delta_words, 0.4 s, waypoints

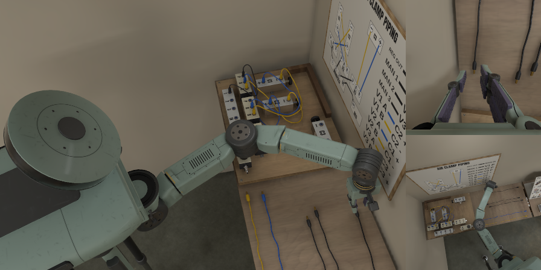R 356 1245 617, 9 100 3, -98 10 -15, 30. Base. Camera 1326, -10 80 60, 99 12 0

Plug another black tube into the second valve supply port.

R right 7 down 19 near 11 tipright 1 B500500500
